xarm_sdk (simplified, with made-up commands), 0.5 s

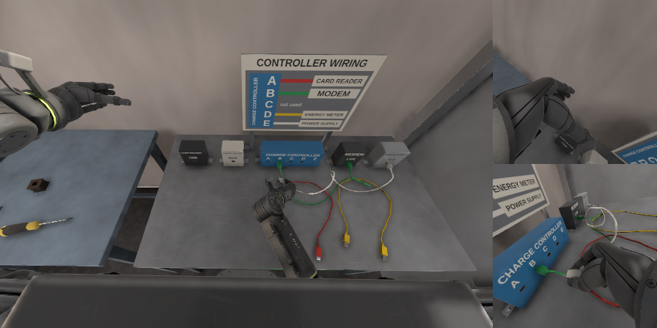R 466 -130 63, 79 13 -60, 7 -99 -11, 3, tips 9 30 104, 13 52 107, 6 38 52, -8 36 47, -18 35 43. L 468 294 431, 62 -64 -45, -67 -73 11, 81, tips 13 10 103, 18 -89 104, 3 -89 105, -11 -90 102, -24 -88 86. Base. Camera 124 3 663, 57 1 -82, 2 -100 0
right.set_servo_cartesian([466.2, -129.9, 62.5, -169.5, -52.1, -4.1])
right.set_gripper_position(30)
right.move_thumb(8.5, 29.9, 104.4)
right.move_index(12.8, 52.4, 107.1)
right.move_middle(5.8, 38.1, 52.5)
right.move_ring(-8.4, 35.9, 47.2)
right.move_little(-18.2, 34.7, 43.2)
left.set_servo_cartesian([467.8, 294.1, 431.4, 166.0, -62.6, -30.1])
left.set_gripper_position(850)
left.move_thumb(12.6, 10.3, 103.3)
left.move_index(17.8, -89.0, 104.3)
left.move_middle(3.3, -89.5, 105.3)
left.move_ring(-10.6, -90.1, 102.1)
left.move_little(-23.6, -87.9, 85.7)
base.move(0.0, 0.0, 0.0)

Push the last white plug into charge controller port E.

right.set_servo_cartesian([502.2, -247.1, 54.4, -168.0, -53.1, -21.4])
right.set_gripper_position(0)
right.move_thumb(15.4, 56.1, 93.0)
right.move_index(19.3, 20.4, 91.8)
right.move_middle(5.8, 38.1, 52.4)
right.move_ring(-8.6, 36.2, 47.3)
right.move_little(-18.4, 34.4, 43.7)
left.set_servo_cartesian([467.8, 294.5, 431.3, 166.0, -62.6, -30.1])
